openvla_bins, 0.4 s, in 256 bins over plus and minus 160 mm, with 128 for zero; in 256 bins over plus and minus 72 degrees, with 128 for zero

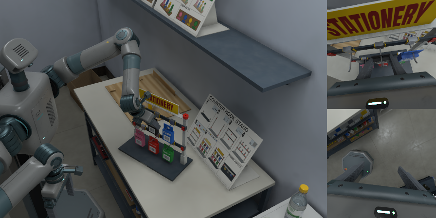R -359 358 1169, 0 80 60, -12 59 -79, 128. L -52 77 1603, 36 39 85, 79 36 -50, 55. Base. Camera 1999, 0 -80 -60

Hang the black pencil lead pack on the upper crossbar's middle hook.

128 128 128 128 128 128 255 128 130 128 128 128 128 148 128 128 128
